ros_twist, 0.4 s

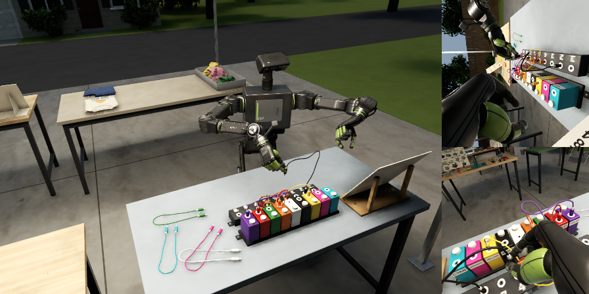R 654 -35 189, 22 68 -70, 95 -32 -1, 1, tips 15 37 124, 16 60 125, 6 45 64, -10 43 57, -21 41 52. L 631 243 276, 71 -9 -70, 13 99 0, 13, tips 15 -27 124, 15 -67 125, 6 -44 74, -10 -40 66, -22 -39 60. Base. Camera 1755 -349 935, -87 3 -49, 5 100 -4

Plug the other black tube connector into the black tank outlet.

right_twist: {linear: {x: 0.012, y: 0.005, z: -0.005}, angular: {x: 0.02, y: -0.01, z: -0.01}}
right_gripper: {position: 0.000}
right_thumb: {thumb_x: 0.000, thumb_y: 0.000, thumb_z: 0.000}
right_index: {index_x: 0.000, index_y: 0.000, index_z: 0.000}
right_middle: {middle_x: 0.000, middle_y: 0.000, middle_z: 0.000}
right_ring: {ring_x: 0.000, ring_y: 0.000, ring_z: 0.000}
right_little: {little_x: 0.000, little_y: 0.000, little_z: 0.000}
left_twist: {linear: {x: 0.000, y: 0.000, z: 0.000}, angular: {x: 0.00, y: 0.00, z: 0.00}}
left_gripper: {position: 0.013}
left_thumb: {thumb_x: 0.000, thumb_y: 0.000, thumb_z: 0.000}
left_index: {index_x: 0.000, index_y: 0.000, index_z: 0.000}
left_middle: {middle_x: 0.000, middle_y: 0.000, middle_z: 0.000}
left_ring: {ring_x: 0.000, ring_y: 0.000, ring_z: 0.000}
left_little: {little_x: 0.000, little_y: 0.000, little_z: 0.000}
cmd_vel: {linear: {x: 0.000, y: 0.000}, angular: {z: 0.000}}
